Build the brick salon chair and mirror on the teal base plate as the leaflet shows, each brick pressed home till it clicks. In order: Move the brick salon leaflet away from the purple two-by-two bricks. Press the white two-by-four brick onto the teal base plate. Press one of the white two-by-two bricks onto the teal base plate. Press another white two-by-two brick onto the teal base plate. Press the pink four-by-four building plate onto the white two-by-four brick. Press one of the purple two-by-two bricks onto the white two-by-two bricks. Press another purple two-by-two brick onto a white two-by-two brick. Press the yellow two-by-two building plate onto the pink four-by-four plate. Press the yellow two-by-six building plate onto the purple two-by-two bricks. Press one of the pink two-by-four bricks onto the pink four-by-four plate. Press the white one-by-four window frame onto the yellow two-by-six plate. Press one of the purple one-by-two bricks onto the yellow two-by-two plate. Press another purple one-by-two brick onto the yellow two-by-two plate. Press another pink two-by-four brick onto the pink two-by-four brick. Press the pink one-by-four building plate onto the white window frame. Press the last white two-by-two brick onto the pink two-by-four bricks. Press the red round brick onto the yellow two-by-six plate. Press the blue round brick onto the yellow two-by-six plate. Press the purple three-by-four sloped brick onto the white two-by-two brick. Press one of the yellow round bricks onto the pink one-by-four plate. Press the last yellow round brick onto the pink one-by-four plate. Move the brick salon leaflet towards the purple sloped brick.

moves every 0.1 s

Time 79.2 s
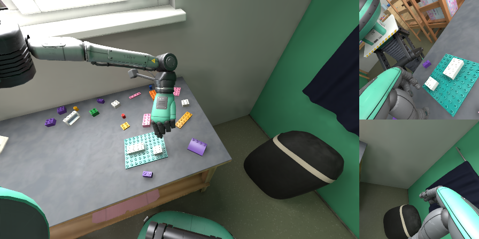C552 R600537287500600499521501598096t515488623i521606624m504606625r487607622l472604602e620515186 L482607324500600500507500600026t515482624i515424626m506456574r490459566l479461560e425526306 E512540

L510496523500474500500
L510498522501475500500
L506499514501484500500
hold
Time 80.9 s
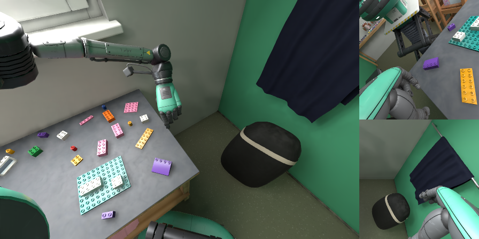C552 R600537287500600499520501598096t515488623i521606624m504606625r487607622l472604602e619515186 L485606331500600500477500597027t515482624i515424626m506456574r490459566l479461560e425526306 E512540

hold
hold
hold
hold
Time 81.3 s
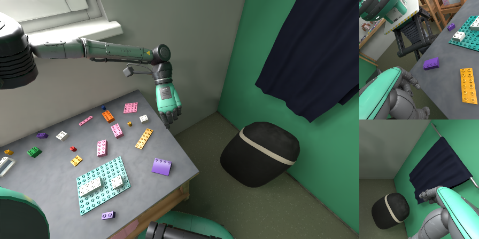C552 R600536287500600499521500598096t515488623i521606624m504606625r487607622l472604602e620515187 L485606331500600501477500597027t515482624i515424626m506456574r490459566l479461560e426527306 E512540

hold
hold
hold
L489501506500498500500
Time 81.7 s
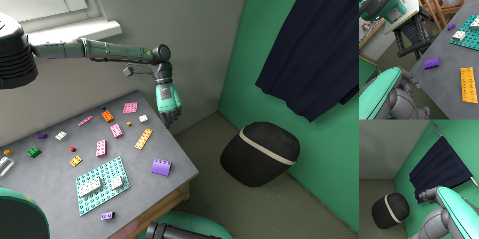C552 R600537287500600499521501598096t515488623i521606624m504606625r487607622l472604602e620515186 L485606331500600500477500597027t515482624i515424626m506456574r490459566l479461560e425527306 E512540

L477502513500495500500
L464503520500493500500
L456505524500491500500
L453507526500490500500
